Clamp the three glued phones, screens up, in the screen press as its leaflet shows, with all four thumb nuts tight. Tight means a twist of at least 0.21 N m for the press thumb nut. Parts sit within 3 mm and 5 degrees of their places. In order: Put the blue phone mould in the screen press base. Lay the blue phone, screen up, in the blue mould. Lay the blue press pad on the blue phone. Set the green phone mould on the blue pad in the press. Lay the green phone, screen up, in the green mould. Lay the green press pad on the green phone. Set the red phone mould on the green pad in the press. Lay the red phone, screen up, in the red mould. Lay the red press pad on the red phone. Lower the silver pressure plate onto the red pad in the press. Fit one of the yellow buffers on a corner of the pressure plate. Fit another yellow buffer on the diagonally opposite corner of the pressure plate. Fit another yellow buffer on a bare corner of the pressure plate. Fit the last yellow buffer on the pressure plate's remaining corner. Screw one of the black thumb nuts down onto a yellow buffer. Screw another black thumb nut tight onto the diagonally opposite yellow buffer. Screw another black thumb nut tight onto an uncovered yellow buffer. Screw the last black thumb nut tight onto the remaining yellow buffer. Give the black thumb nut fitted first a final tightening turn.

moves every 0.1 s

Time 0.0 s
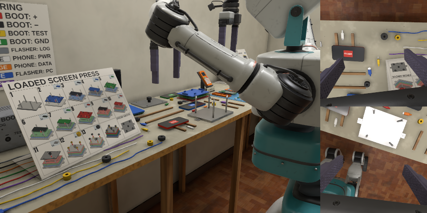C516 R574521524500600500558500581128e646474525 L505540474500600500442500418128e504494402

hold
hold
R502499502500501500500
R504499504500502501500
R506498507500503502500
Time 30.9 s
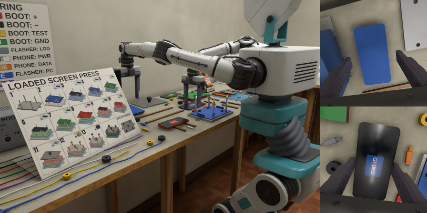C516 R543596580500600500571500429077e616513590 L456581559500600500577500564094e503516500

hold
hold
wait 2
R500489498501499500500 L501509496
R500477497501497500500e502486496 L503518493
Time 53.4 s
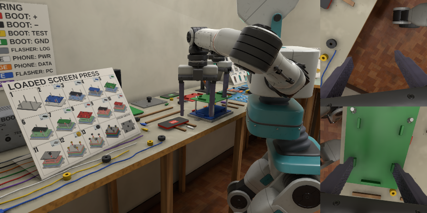C516 R569574548500600500428500570084e593519618 L531568453501600500599499489089e550507381

hold
hold
R500508499
R500516499
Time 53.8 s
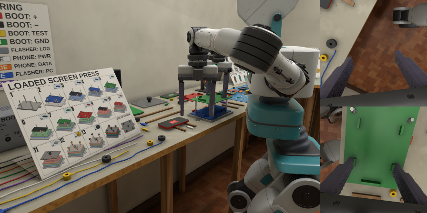C516 R569575548500600500428500570084e593520619 L531568453500600500599500489089e550507381

R500521499
R500522499
R501520500
R501515499
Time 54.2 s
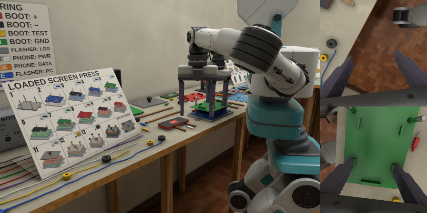C516 R570585548500600500428500570084e592525619 L531568453501600500599500489089e550507381

R500510499
R500506500
hold
hold
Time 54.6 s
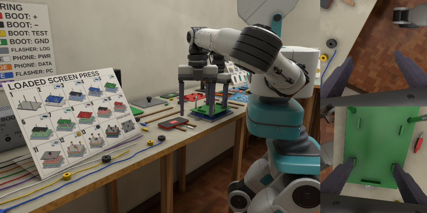C516 R569588548500600500429500570084e592527619 L531568453501600500599499489089e550507381

hold
R500500500500500500514
R500500500500500500512
hold
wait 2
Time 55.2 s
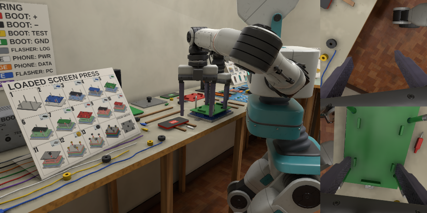C516 R569588548500600500429500570096e592527619 L531568453501600500599500489089e550507381

hold
R500494500
R501485500
R501471500500500500495
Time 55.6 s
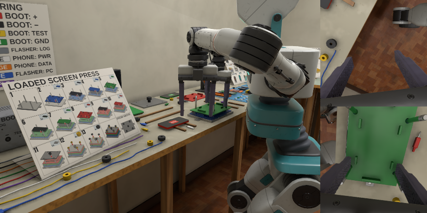C516 R570583548500600500429500570090e592525619 L531568453501600500599499489089e550507381

R501457499
R497452507e506477499
R488457523e515485504
R478472539e522498510
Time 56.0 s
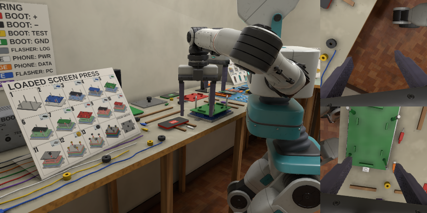C516 R567566552500600500428500570091e596517619 L531568453500600500599500489089e550507381

R470492552e525510513
R467506559
R467511561
R467512560
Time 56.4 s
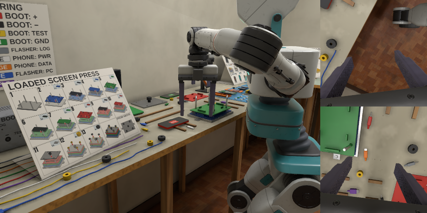C516 R552566579500600498428501570091e606523625 L531568453500600500599500489089e550507381

R466512559
R466513558
R465514558502499501500
R466513558e490501497
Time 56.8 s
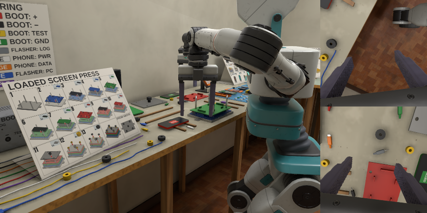C516 R539570601501600498428501569091e606526625 L531568453500600500599500489089e550507381

R469513558e488499496
R470513559e483500494
R468515560e476499490
R468517555e471495486
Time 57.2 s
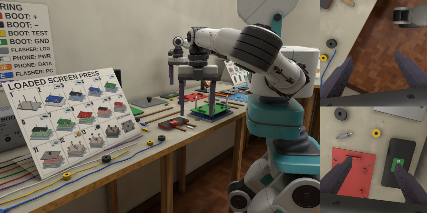C516 R524576629501600498428502569091e598526622 L531568453500600500599500489089e550507381

R472518547e467496483
R479519535
R488520521
R495516510
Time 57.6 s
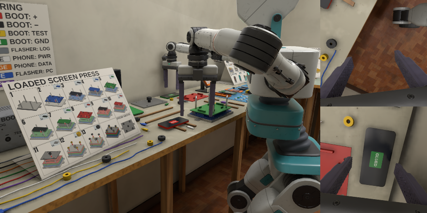C516 R516583641500600498428501569091e586526615 L531568453501600500599499489089e550507381

R499508504
hold
hold
R499512501
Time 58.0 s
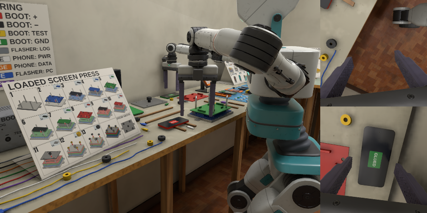C516 R516586642500600500428500569091e586527616 L531568453500600500599500489089e550507381

R499523502500501500500
R499523501
R499517500
R499511500
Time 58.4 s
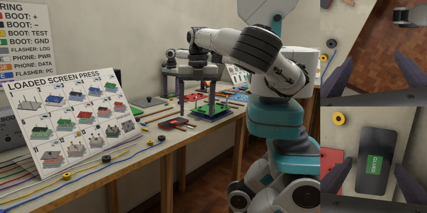C516 R516595642500600500428500570091e586531616 L531568453501600500599500489089e550507381

R499507501500500500475
hold
hold
hold
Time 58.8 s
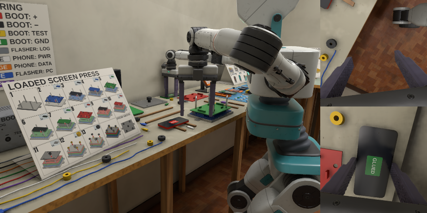C516 R515596642500600500428500570073e586532615 L531568453501600500599500489089e550507381

hold
hold
R500500500500500500492
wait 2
R500489498 L494500495
R500477495 L487500488
R502469482501498500500 L479499480
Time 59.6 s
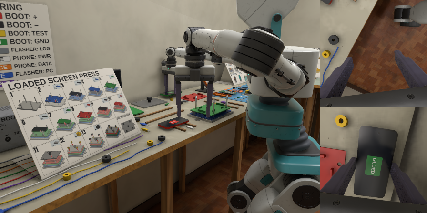C516 R516590640500600500428500570073e586530616 L527568450501600500599499489089e551508379

R506469467500495500500e514486509 L472498474
R509474451500493500500e516488510 L469499471
R511482439499493499500e516495508 L471500472
R512485434499492499500e508495504 L476500479
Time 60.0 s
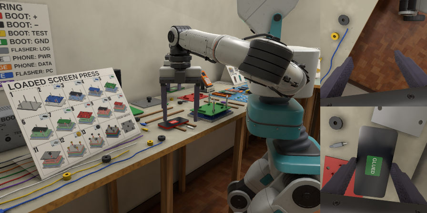C516 R519579618499600501421499562073e593526620 L514567438501600501599499489089e554513375

R512485433499492499500 L483500487
R513485434499492499500 L492501494
R514485435498492500500
R514485434498492499500
